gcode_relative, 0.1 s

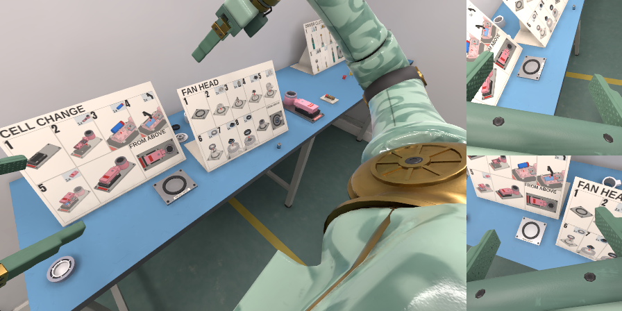R 482 -390 444, 68 22 -70, 37 -93 6, 110. L 403 -17 366, 25 -86 -45, -92 -7 -38, 110. Base. Head -48 44. Camera 127 -61 584, 48 -53 -69, -74 -67 0

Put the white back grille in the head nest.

T1 G91 G1 X5.7 Y10.0 Z-7.7 A-0.2 B1.2 C2.7 S110.0
